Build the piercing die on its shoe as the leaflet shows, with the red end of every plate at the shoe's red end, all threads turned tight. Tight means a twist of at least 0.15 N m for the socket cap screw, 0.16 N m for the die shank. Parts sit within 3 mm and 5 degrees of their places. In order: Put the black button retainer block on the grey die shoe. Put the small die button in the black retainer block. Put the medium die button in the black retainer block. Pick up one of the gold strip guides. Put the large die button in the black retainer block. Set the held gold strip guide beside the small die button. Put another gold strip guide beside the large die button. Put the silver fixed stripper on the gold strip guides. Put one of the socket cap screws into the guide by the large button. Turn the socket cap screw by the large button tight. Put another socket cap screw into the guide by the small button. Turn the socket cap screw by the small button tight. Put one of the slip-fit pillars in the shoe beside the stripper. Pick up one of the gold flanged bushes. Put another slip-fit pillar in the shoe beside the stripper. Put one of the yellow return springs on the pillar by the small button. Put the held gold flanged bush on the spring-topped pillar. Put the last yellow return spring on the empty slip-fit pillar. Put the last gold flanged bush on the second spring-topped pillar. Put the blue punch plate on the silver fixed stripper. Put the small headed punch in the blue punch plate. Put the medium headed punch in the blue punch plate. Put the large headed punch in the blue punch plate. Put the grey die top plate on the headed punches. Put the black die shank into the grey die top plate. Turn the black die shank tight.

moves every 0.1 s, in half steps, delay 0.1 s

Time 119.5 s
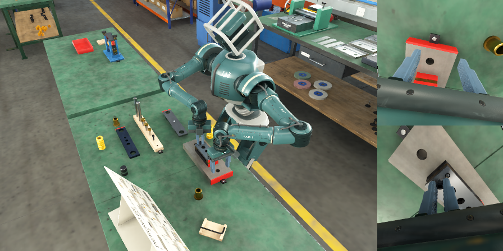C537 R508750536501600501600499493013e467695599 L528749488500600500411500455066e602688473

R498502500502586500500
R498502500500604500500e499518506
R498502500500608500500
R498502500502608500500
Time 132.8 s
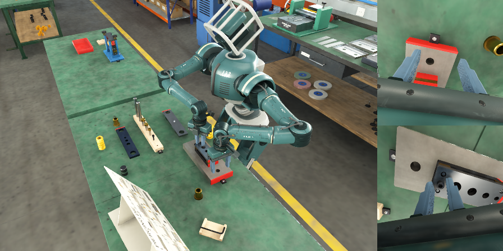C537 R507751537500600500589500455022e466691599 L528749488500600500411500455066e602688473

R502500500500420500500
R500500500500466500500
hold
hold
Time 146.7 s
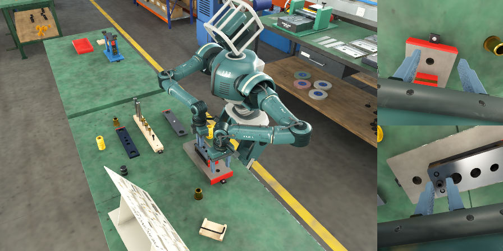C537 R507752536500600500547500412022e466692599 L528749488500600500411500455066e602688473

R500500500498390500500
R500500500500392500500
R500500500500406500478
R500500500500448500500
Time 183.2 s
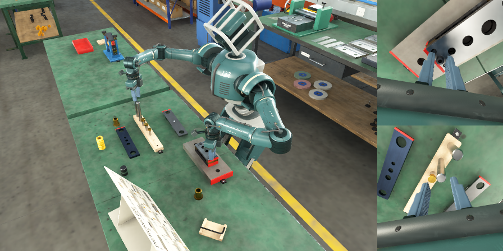C537 R421725610499600500531500595036e453686676 L521752511500600500539500592022e583693470

hold
L498500500500470500500
L496498498500424500500
L498498498500398500500
L498500500500392502500
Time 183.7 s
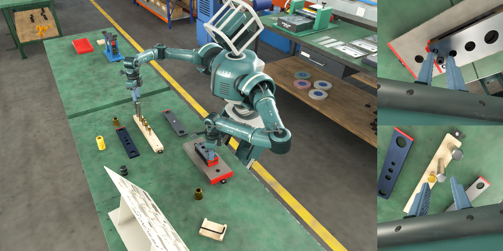C537 R421725610499600500531500595036e453686676 L521752511500600500512500599022e583693470

L500500500498390502500
L500500500500390500500
L500500500500392500500e496498500
L500502500500392500500
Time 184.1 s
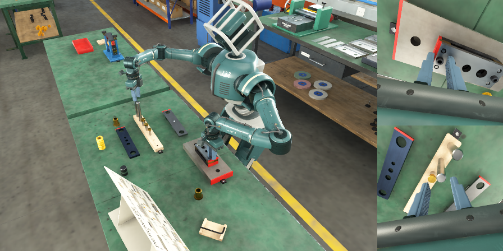C537 R421725610499600500531500595036e453686676 L521752511500600500435500576022e583694470

L500500500500392500500
L500500500500392500500
L500500500500390500500
L500500500500392500500
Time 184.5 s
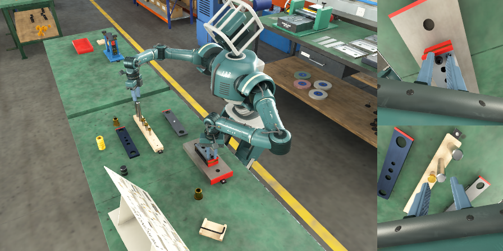C537 R421725610499600500531500595036e453686676 L521752511500600500400500503022e583694470

L500500500500390502500
L500500500500390502500e502494500
L500500500500392500500
L500500500500392500500
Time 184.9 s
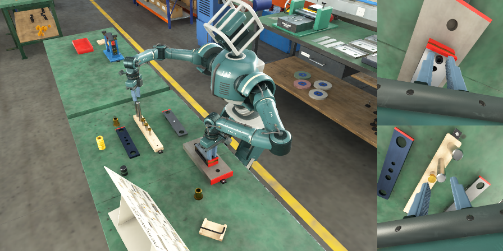C537 R421725610499600500531500595036e453686676 L521752511500600500438500421022e583694470

L500500500500390500500
L500500500500390500500
L500500500500390500500
L500500500500392502500
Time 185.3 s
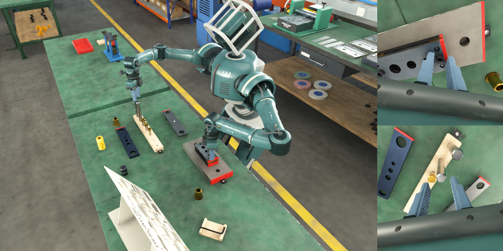C537 R421725610499600500531500595036e453686676 L521752511500600500507500400022e583695470

L500500500500392502500
L500500500500390500500e500494498
L500500500502392500500
L500500500500392502500
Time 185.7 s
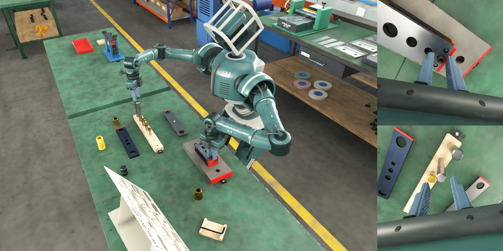C537 R421725610499600500531500595036e453686676 L521752511500600499578499438022e583696470

L500500500500392502500
L500500502500392500478
L500500500500424500500
L500500500500468500500
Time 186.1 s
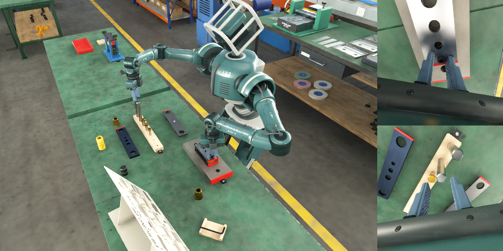C537 R421725610499600500531500595036e453686676 L521752511500600500599500515020e583696470

hold
hold
L496500498500534502500
L496500498500578500500
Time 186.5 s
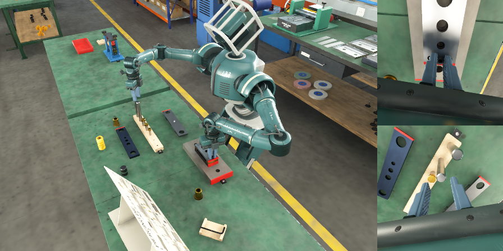C537 R421725610499600500531500595036e453686676 L521752511501600500596499530012e583697470

L496500498500602500500
L496500498500608500500
L496500498500610502500e500494500
L496500498500612502500
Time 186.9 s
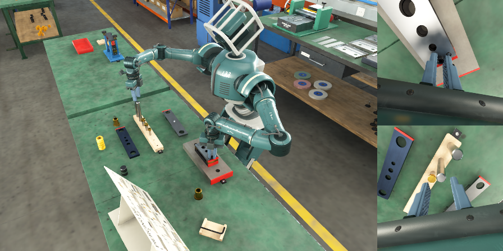C537 R421725610499600500531500595036e453686676 L521752511501600500593499463012e583697470

L496500498500610500500
L496500498500608500500
L496500498500610502500
L496500498500612502500e498492500
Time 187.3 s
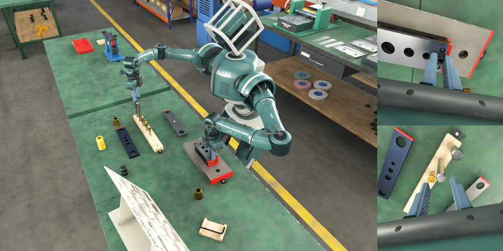C537 R421725610499600500531500595036e453686676 L521752511501600500536500407012e583696470

L496500498498612502500
L496500498498610500500
L496500498500610500500
L496500498500610500500
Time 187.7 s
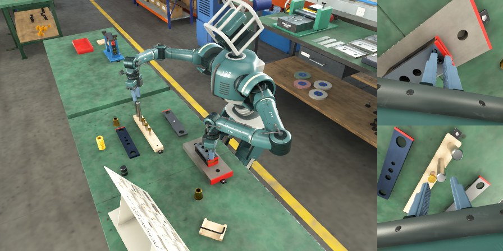C537 R421725610499600500531500595036e453686676 L521752511501600500456500410012e583695470

L496500498500610502500
L496500498500612502500e500494500
L496500498500610502500
L496500498500612500500
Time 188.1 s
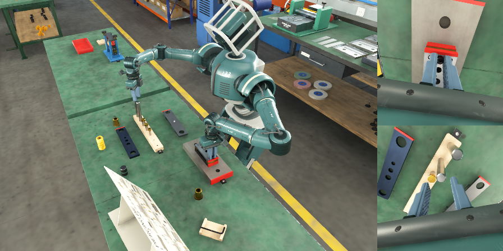C537 R421725610499600500531500595036e453686676 L521752512501600500404501471012e583695470

L496500498500610500500
L496500498500610502500
L496500498500578502500
L496500500500534502500
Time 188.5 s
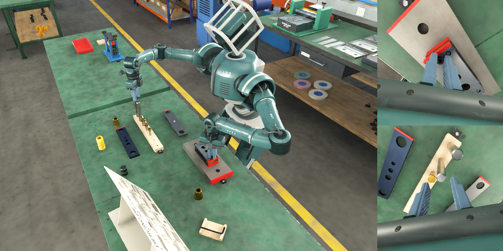C537 R421725610499600500531500595036e453686676 L521752511501600500414501550012e583694470

hold
L498500500
L498500500500504500500
L498500500500522500500e500492498
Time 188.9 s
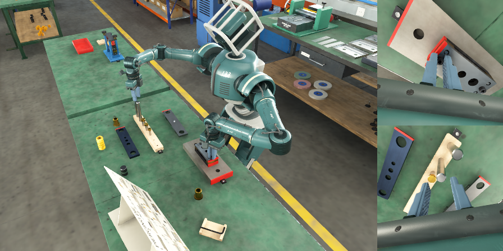C537 R421725610499600500531500595036e453686676 L521752511500600500421500562011e583694470

L498500500500548500500
L498500500500544500500
hold
hold
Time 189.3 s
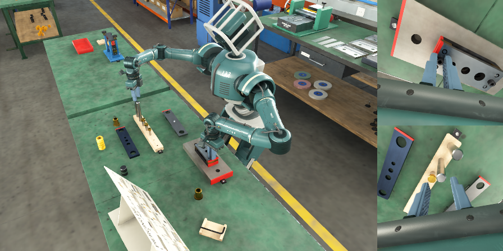C537 R421725610499600500531500595036e453686676 L521752511501600500439500579012e583694470

L498500502500520502500
L498500502500534502500
L500500500500524500500
L500500500500510500500
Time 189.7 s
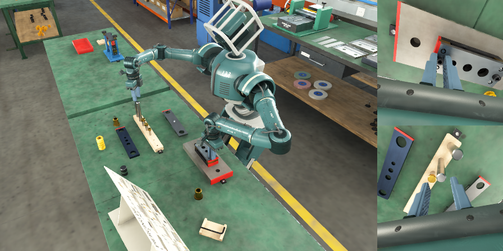C537 R421725610499600500531500595036e453686676 L521752511500600500449500586012e583694470

hold
hold
L500500500500518500500
L500500500500532500500
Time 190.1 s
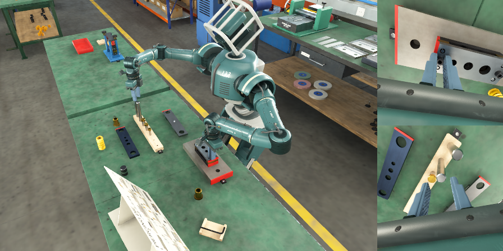C537 R421725610499600500531500595036e453686676 L521752511500600500453500588012e583694470

L500500500500524500500
hold
hold
R502520500 L500500500
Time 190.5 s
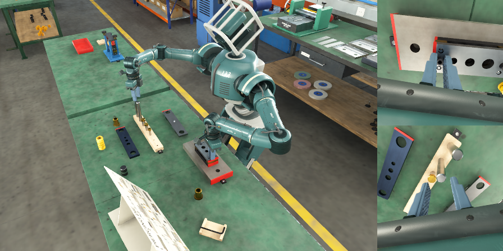C537 R421725610499600500531500595036e453686676 L521752511500600500467500595012e583694470

R504540502
R502548502
R500548502
R500550500
